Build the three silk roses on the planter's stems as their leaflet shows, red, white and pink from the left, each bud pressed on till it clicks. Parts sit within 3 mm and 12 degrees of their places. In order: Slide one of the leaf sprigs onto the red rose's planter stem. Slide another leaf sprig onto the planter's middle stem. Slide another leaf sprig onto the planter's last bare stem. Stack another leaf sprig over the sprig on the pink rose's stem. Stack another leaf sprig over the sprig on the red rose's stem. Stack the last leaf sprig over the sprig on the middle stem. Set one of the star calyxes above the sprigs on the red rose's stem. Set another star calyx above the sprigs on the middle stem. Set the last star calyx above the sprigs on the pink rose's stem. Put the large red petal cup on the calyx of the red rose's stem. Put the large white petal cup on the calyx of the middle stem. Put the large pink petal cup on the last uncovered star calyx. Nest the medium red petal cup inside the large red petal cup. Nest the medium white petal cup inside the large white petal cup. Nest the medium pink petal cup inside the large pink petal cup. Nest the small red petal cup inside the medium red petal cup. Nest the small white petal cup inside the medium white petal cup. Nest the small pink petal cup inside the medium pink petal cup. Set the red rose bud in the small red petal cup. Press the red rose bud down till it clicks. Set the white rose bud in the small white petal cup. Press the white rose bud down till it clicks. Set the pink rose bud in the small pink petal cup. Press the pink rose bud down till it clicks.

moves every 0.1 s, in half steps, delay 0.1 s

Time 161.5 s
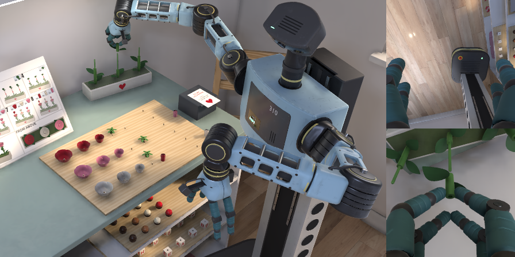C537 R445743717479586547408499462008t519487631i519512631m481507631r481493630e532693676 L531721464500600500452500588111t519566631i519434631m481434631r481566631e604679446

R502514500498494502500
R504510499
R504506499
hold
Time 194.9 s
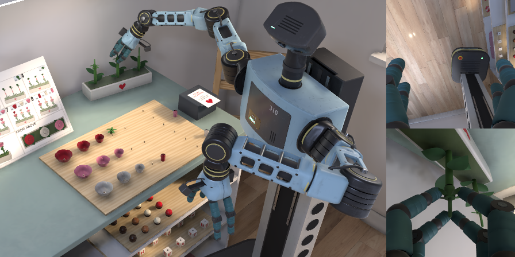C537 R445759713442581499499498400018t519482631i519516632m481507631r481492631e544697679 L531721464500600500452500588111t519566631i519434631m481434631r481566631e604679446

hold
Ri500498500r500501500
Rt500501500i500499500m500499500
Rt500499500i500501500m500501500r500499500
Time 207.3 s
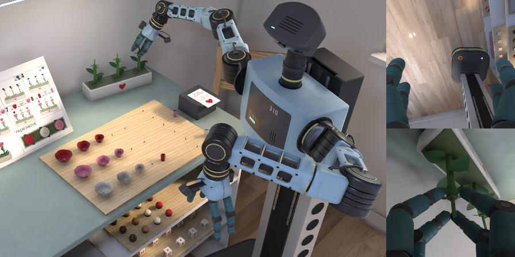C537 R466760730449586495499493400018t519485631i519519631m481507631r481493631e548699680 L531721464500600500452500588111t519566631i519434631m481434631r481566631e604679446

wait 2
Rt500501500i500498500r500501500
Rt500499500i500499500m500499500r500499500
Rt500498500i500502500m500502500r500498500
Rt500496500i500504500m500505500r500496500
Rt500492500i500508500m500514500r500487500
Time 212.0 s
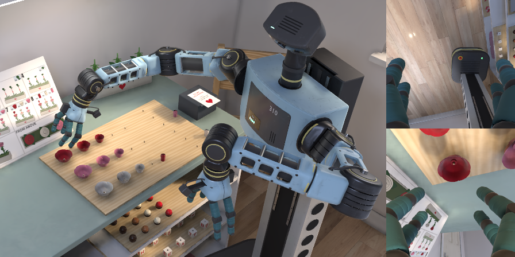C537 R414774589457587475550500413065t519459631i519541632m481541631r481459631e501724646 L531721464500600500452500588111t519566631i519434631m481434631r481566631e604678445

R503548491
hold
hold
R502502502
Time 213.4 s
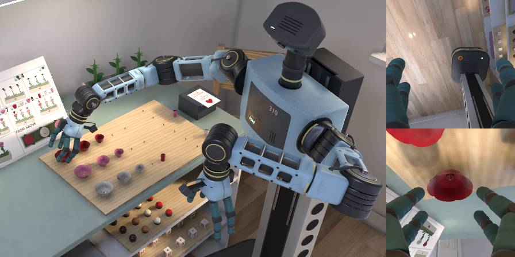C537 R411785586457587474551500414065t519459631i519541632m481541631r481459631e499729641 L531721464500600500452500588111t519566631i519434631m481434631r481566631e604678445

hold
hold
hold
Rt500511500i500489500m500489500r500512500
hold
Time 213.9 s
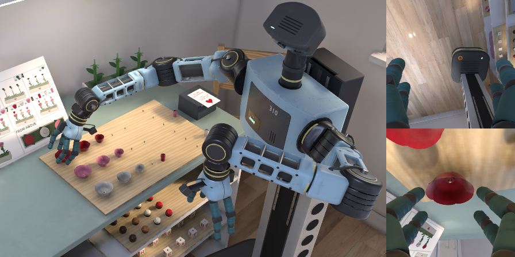C537 R411786586457587474551500414065t519460631i519541632m481541631r481459631e499729640 L531721464500600500452500588111t519566631i519434631m481434631r481566631e604678445

Rt500503500i500498500m500498500r500502500
Rt500501499i500498499m500498499r500502499
Rt500503499i500496499m500497499r500502499
hold
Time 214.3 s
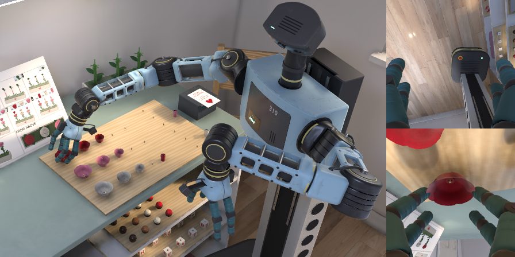C537 R411786586457587474551500414052t519467631i519535631m481534631r481467631e499729640 L531721464500600500452500588111t519566631i519434631m481434631r481566631e604678445

hold
Rt500502500m500499500
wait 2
R502492500
R502482502
R503462506500504500500
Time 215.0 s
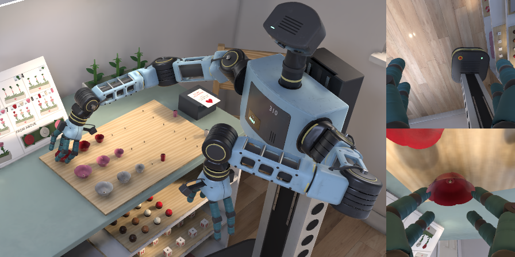C537 R411785586457587474551500414050t519467631i519534631m481531631r481469630e499729641 L531721464500600500452500588111t519566631i519434631m481434631r481566631e604678445

R504444516500508500500
R505430536500516500500
R507422562500526500500
R509422588498536500500
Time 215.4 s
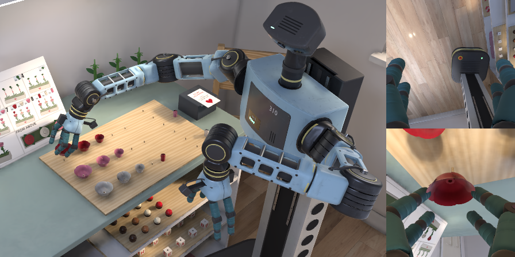C537 R411777590456587477546500411050t519467631i519534631m481531631r481469630e500725646 L531721464500600500452500588111t519566631i519434631m481434631r481566631e604678445

R510426606498542500500
R512430618498546498500
R512434624500548498500
R513438626500548498500
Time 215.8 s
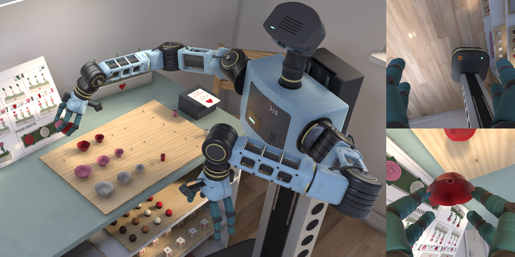C537 R412766605452586486527499404050t519467631i519534631m481531631r481469630e504719654 L531721464500600500452500588111t519566631i519434631m481434631r481566631e604678445

R513442627500548500500
R513444629500548500500
R514446631500548500500
R516448631500548500500
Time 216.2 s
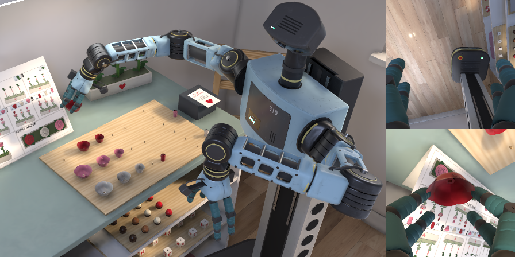C537 R414756626450586499500499400050t519467631i519534631m481531631r481469630e510712662 L531721464500600500452500588111t519566631i519434631m481434631r481566631e604678445

R516452631498548500500
R516454631498548500500
R516456633500548500500
R518458633500546500500
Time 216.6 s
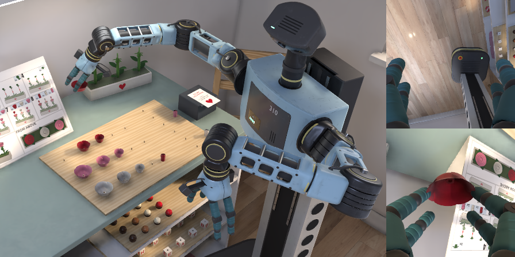C537 R416748648451586512472497404050t519467631i519534631m481531631r481469630e516705667 L531721464500600500452500588111t519566631i519434631m481434631r481566631e604678446

R518462635500546500500
R518466635500548500500
R518470635500548500500
R518476635500548502500
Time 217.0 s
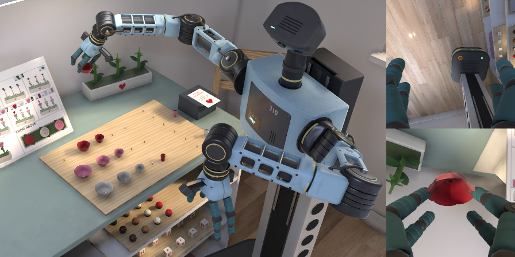C537 R419742671456587524448497415050t519467631i519534631m481531631r481469630e519701670 L531721464500600500452500588111t519566631i519434631m481434631r481566631e604678446

R518482633502546502500
R517494615502540502500
R514506591502532500500
R511514557502522500500
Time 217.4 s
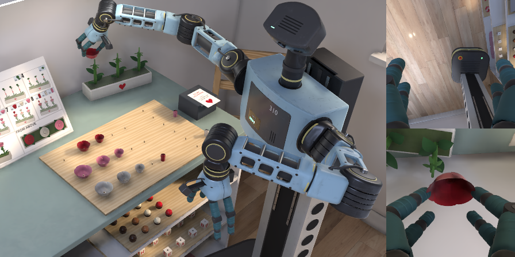C537 R422739693463587534428496431050t519467631i519534631m481531631r481469630e518701669 L531721464500600500452500588111t519566631i519434631m481434631r481566631e604678445

R507514531
R504510512
hold
hold
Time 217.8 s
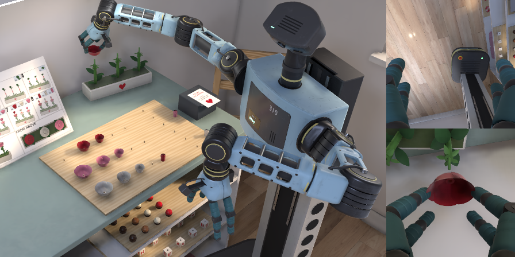C537 R423741701467587537421497438050t519467631i519534631m481531631r481469630e517703668 L531721464500600500452500588111t519566631i519434631m481434631r481566631e604678445

hold
R504502499
R504506499
R504514499
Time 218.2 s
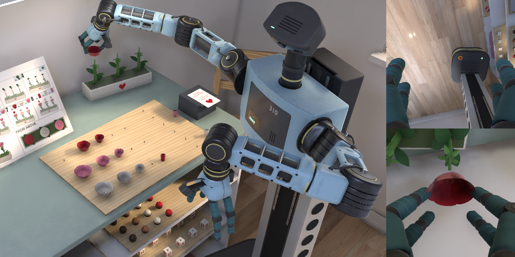C537 R423742701467586538421497438050t519467631i519534631m481531631r481469630e517703668 L531721464500600500452500588111t519566631i519434631m481434631r481566631e604678445

R504518497
R504520497
R504516497
R504514497
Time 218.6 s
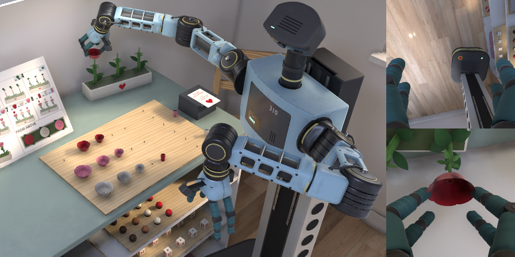C537 R423746701467586538421497438050t519467631i519534631m481531631r481469630e517703668 L531721464500600500452500588111t519566631i519434631m481434631r481566631e604678446

R504508499
R504504499
hold
hold
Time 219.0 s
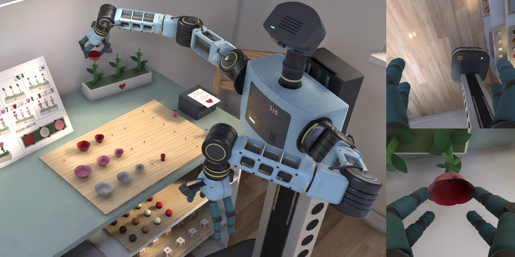C537 R423747701467586538421497438050t519467631i519534631m481531631r481469630e517703669 L531721464500600500452500588111t519566631i519434631m481434631r481566631e604678446

hold
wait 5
R504502497
R504508497
R504518499
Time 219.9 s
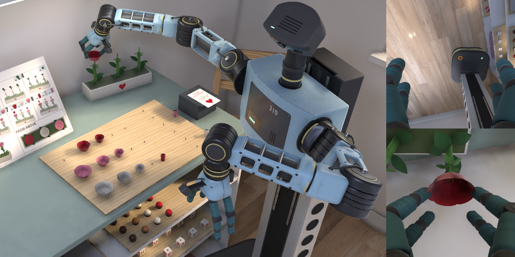C537 R423747701467586538421497438050t519467631i519534631m481531631r481469630e517703669 L531721464500600500452500588111t519566631i519434631m481434631r481566631e604678446

R504524499
R504524499
R504518499
R504510499
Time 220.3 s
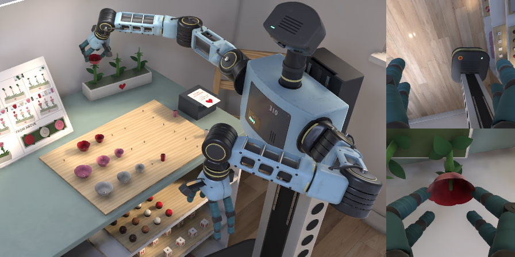C537 R423751701467586538421497438050t519467631i519534631m481531631r481469630e518703669 L531721464500600500452500588111t519566631i519434631m481434631r481566631e604678446

hold
hold
hold
Ri500498500
Rt500501500i500499500
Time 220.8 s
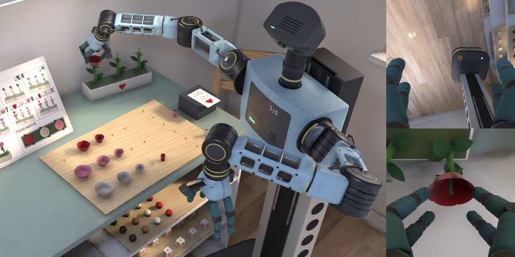C537 R423752701467586538421497438051t519467631i519534631m481531631r481469630e518703669 L531721464500600500452500588111t519566631i519434631m481434631r481566631e604678445

Rt500499500i500501500m500501500r500499500
Rt500496500i500503500m500504500r500496500
Rt500494500i500505500m500506500r500494500
Ri500505500m500507500r500493500
Ri500502500
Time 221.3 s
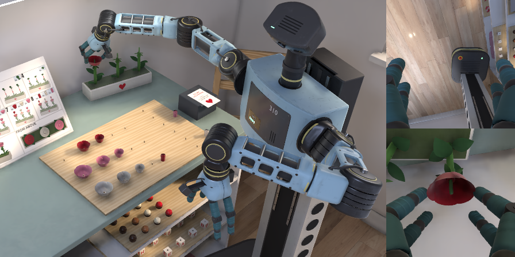C537 R423752701467586538421497438059t519463631i519538631m481534631r481465630e518703669 L531721464500600500452500588111t519566631i519434631m481434631r481566631e604678446

hold
Rr500498501
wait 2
R505486495t500498500i500502500m500503500r500498500
R506472487500498500500
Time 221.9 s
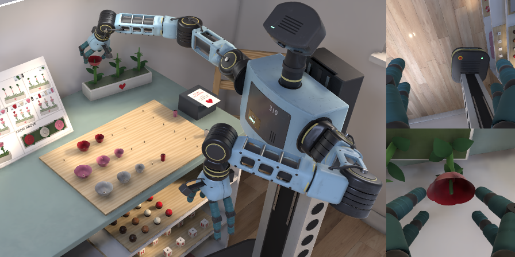C537 R423752701467586538421497438062t519461631i519539631m481539631r481461631e518703669 L531721464500600500452500588111t519566631i519434631m481434631r481566631e604678446

R511456466500494500500t500498500
R517448439500488500500
R523452408500480500500e529468518
R529462384500476500500e533470517
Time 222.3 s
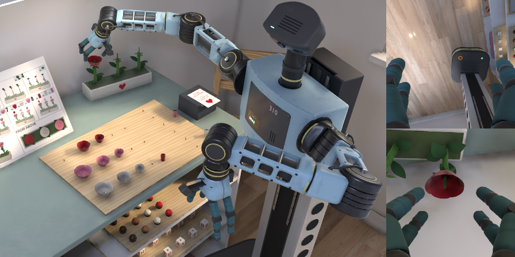C537 R425746695465586537424497435065t519459631i519541631m481541631r481459631e520700670 L531721464500600500452500588111t519566631i519434631m481434631r481566631e604678445

R531472370500474500500
R534478365500472498500
R534482361500470498500
R534484361500470498500
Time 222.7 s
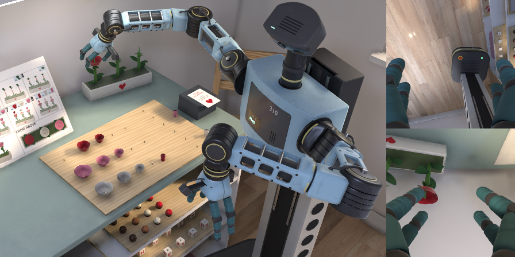C537 R429741673460586532434498424065t519459631i519541631m481541631r481459631e525695673 L531721464500600500452500588111t519566631i519434631m481434631r481566631e604679446

R532486362498472498500
R532486362498472498500
R532490360498472498500
R534494359500470498500
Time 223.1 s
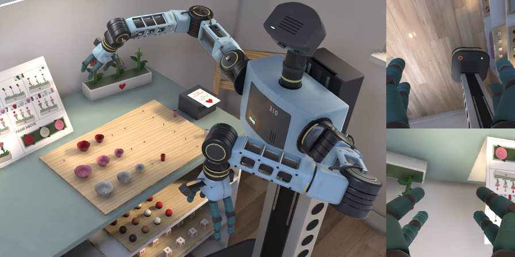C537 R433739650456586525448498415065t519459631i519541631m481541631r481459631e526694673 L531721464500600500452500588111t519566631i519434631m481434631r481566631e604679446

R534496359500470500500
R534500359500470500500
R534502359498472500500
R532506360500472500500
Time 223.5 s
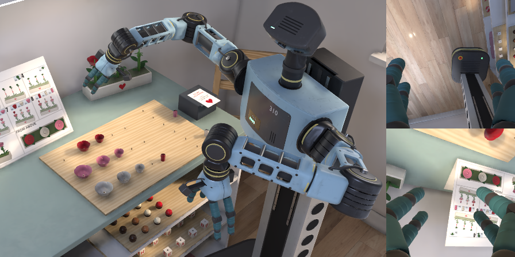C537 R438738627453586518462499407065t519459631i519541631m481541631r481459631e520700670 L531721464500600500452500588111t519566631i519434631m481434631r481566631e604679446

R532512362500472500500
R532514362500472500500e438560438
R534520363500472500500
R534524363500470500500
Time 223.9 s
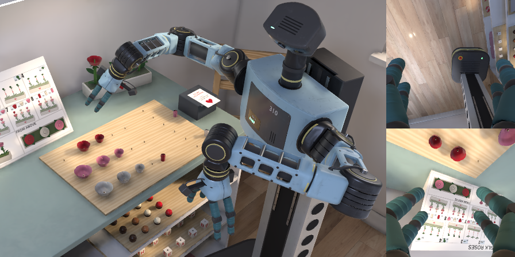C537 R442741604451586511477499403065t519459631i519541631m481541631r481459631e510710662 L531721464500600500452500588111t519566631i519434631m481434631r481566631e604679446

R533532366500470500500
R533538368500470500500
R531546372500472500500
R530556376498472500500
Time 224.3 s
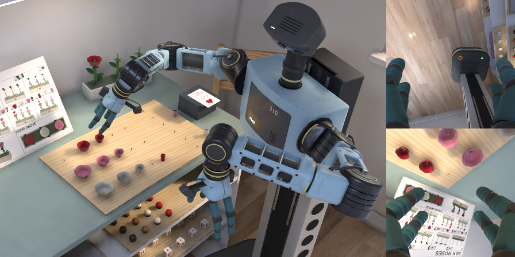C537 R448747578450587502496500400065t519459631i519541631m481541631r481459631e500721647 L531721464500600500452500588111t519566631i519434631m481434631r481566631e604678446

R529570384498472500500
R528582393498472500500
R526596405500470500500
R520604420500472500500
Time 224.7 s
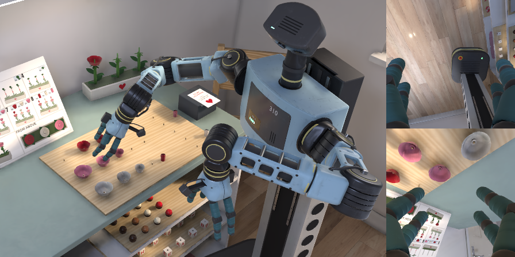C537 R452760559450587494512500401065t519459631i519541631m481541631r481459631e497729635 L531721464500600500452500588111t519566631i519434631m481434631r481566631e604678446

R515604441500474500500e506534475
R512598462498480500500
R509574480498486500500
R505552493
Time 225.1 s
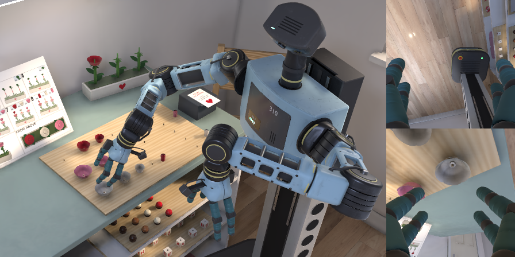C537 R454775551452587489523500403065t519459631i519541631m481541631r481459631e498733632 L531721464500600500452500588111t519566631i519434631m481434631r481566631e604679446

R502526500
hold
hold
hold
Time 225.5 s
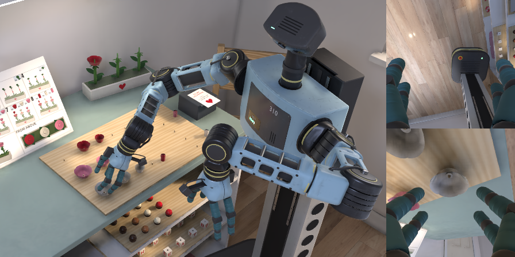C537 R454780550452587487526500403065t519459631i519541631m481541631r481459631e499735631 L531721464500600500452500588111t519566631i519434631m481434631r481566631e604679446

hold
hold
hold
R500500502
R499500504
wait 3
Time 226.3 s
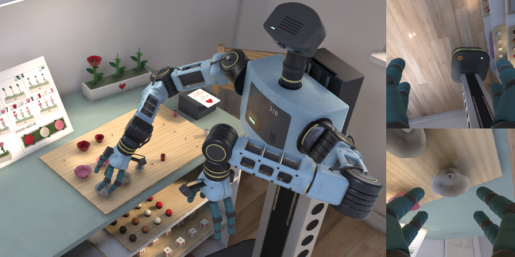C537 R453780551452587487525500403065t519459631i519541631m481541631r481459631e499735632 L531721464500600500452500588111t519566631i519434631m481434631r481566631e604679446

hold
R496506499
R491512497
R485522496
R483526496
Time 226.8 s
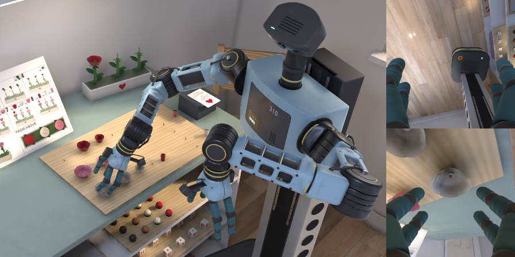C537 R452781550452587487526500403065t519459631i519541631m481541631r481459631e499736631 L531721464500600500452500588111t519566631i519434631m481434631r481566631e604679446

R488526498
R494520499
hold
hold
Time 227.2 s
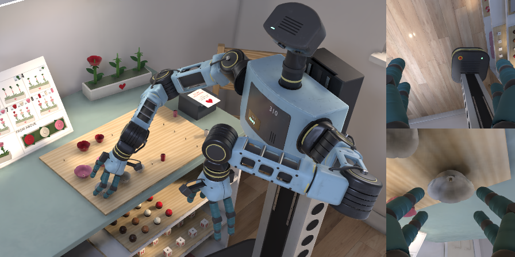C537 R450785550452587487525500403065t519459631i519541631m481541631r481459631e499737630 L531721464500600500452500588111t519566631i519434631m481434631r481566631e604679446

hold
hold
Rt500512500i500488500m500488500r500512500
Rt500502500i500497500m500496500r500503500
Rt500503500i500497500m500496500r500503500
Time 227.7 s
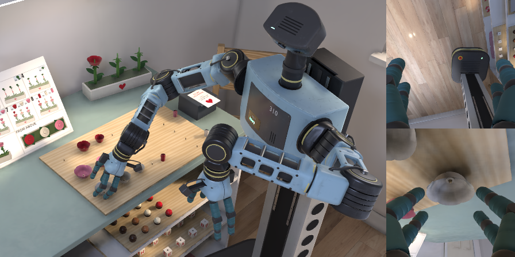C537 R450786550452587487525500403061t519462631i519539631m481539631r481461631e499737630 L531721464500600500452500588111t519566631i519434631m481434631r481566631e604679446

Rt500505500i500495500m500495500r500505500
Rt500505500i500495500r500505500
Rt500505500i500495500m500495500r500505500
Rt500501499i500497499m500499500r500502499
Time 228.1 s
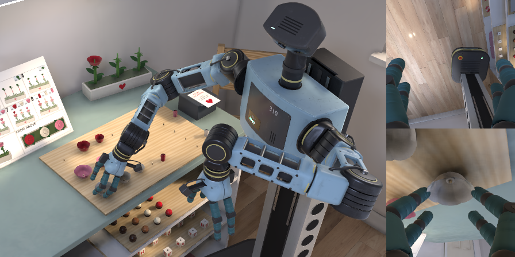C537 R450786550452587487525500403051t519467631i519534632m481531631r481468631e499737630 L531721464500600500452500588111t519566631i519434631m481434631r481566631e604679446

hold
Rt500501500
hold
hold
R502492502
